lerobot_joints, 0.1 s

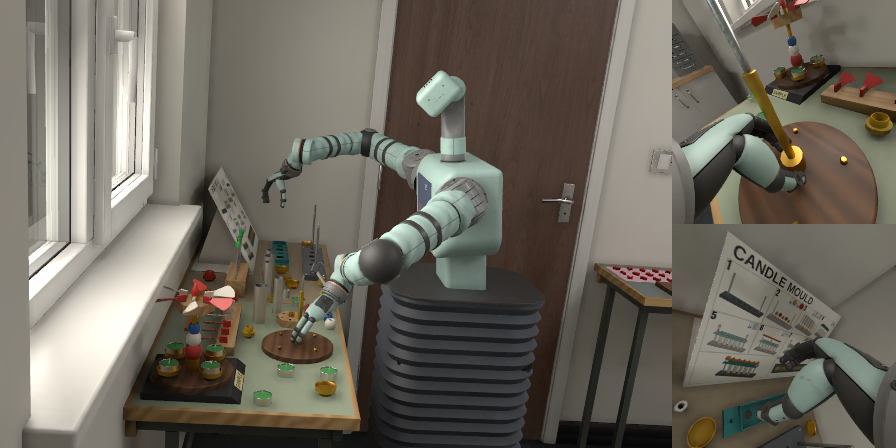R joints 71 87 -61 116 92 -105 127, 501 -381 223, 0 0 -100, 70 -71 0, 60, tips 13 3 105, 20 76 105, 5 76 105. L joints 61 59 -88 129 67 -127 -145, 415 238 36, 40 -15 -91, -34 -94 0, 38, tips 12 -14 104, 20 -64 105, 5 -64 105. Torso joints 240. Base. Camera 490 1793 689, -9 -97 -23, -99 7 9
{"right_j1.pos": 71.1, "right_j2.pos": 86.6, "right_j3.pos": -61.3, "right_j4.pos": 115.6, "right_j5.pos": 91.8, "right_j6.pos": -105.4, "right_j7.pos": 127.2, "right_grip.pos": 75, "right_thumb_x.pos": 12.6, "right_thumb_y.pos": 2.8, "right_thumb_z.pos": 104.5, "right_index_x.pos": 19.7, "right_index_y.pos": 75.8, "right_index_z.pos": 105.1, "right_middle_x.pos": 5.5, "right_middle_y.pos": 75.6, "right_middle_z.pos": 105.3, "left_j1.pos": 60.6, "left_j2.pos": 58.9, "left_j3.pos": -88.2, "left_j4.pos": 128.8, "left_j5.pos": 67.3, "left_j6.pos": -127.0, "left_j7.pos": -145.2, "left_grip.pos": 47, "left_thumb_x.pos": 12.4, "left_thumb_y.pos": -14.1, "left_thumb_z.pos": 104.2, "left_index_x.pos": 19.7, "left_index_y.pos": -64.5, "left_index_z.pos": 105.4, "left_middle_x.pos": 5.3, "left_middle_y.pos": -64.2, "left_middle_z.pos": 105.2, "t1.pos": 240.2, "forward.pos": 0.0, "left.pos": 0.0, "turn_left.pos": 0.0}

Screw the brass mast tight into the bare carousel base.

{"right_j1.pos": 71.1, "right_j2.pos": 86.5, "right_j3.pos": -61.3, "right_j4.pos": 115.6, "right_j5.pos": 91.7, "right_j6.pos": -105.3, "right_j7.pos": 127.1, "right_grip.pos": 75, "right_thumb_x.pos": 12.8, "right_thumb_y.pos": 3.2, "right_thumb_z.pos": 104.2, "right_index_x.pos": 19.7, "right_index_y.pos": 75.9, "right_index_z.pos": 105.1, "right_middle_x.pos": 5.5, "right_middle_y.pos": 75.9, "right_middle_z.pos": 105.4, "left_j1.pos": 61.0, "left_j2.pos": 56.8, "left_j3.pos": -87.2, "left_j4.pos": 127.2, "left_j5.pos": 74.5, "left_j6.pos": -132.9, "left_j7.pos": -137.6, "left_grip.pos": 46, "left_thumb_x.pos": 12.3, "left_thumb_y.pos": -14.3, "left_thumb_z.pos": 104.2, "left_index_x.pos": 19.7, "left_index_y.pos": -65.0, "left_index_z.pos": 105.4, "left_middle_x.pos": 5.3, "left_middle_y.pos": -64.4, "left_middle_z.pos": 105.2, "t1.pos": 240.2, "forward.pos": 0.2, "left.pos": 0.1, "turn_left.pos": 0.0}
